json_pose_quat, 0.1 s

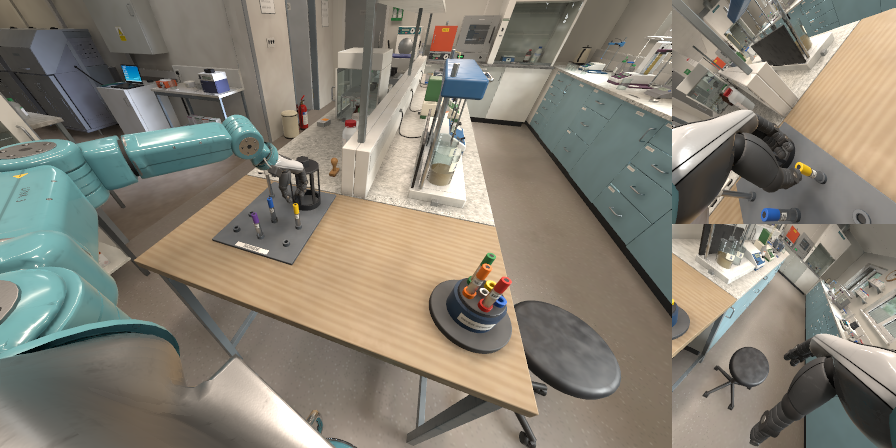R 415 -419 315, 0 0 -100, 100 0 0, 96, tips 15 -12 123, 21 106 124, 4 106 125. L 508 450 139, 0 0 -100, -100 2 0, 26, tips 15 -26 124, 24 -67 125, 7 -67 125. Base. Head 34 42. Camera 123 47 513, 62 42 -67, 56 -83 0
{"right": {"position": [0.415, -0.419, 0.315], "rotation": [0.000, 0.707, 0.708, 0.000], "gripper": 0.096, "thumb": [0.015, -0.012, 0.123], "index": [0.021, 0.106, 0.124], "middle": [0.004, 0.106, 0.125]}, "left": {"position": [0.508, 0.450, 0.139], "rotation": [0.003, 0.700, -0.714, -0.001], "gripper": 0.026, "thumb": [0.015, -0.026, 0.124], "index": [0.024, -0.067, 0.125], "middle": [0.007, -0.067, 0.125]}, "base": [0.000, 0.000, 0.000], "head": [0.592, 0.728]}

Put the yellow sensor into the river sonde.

{"left": {"position": [0.508, 0.453, 0.134], "rotation": [-0.002, 0.702, -0.712, 0.000], "index": [0.024, -0.066, 0.125]}, "head": [0.591, 0.728]}
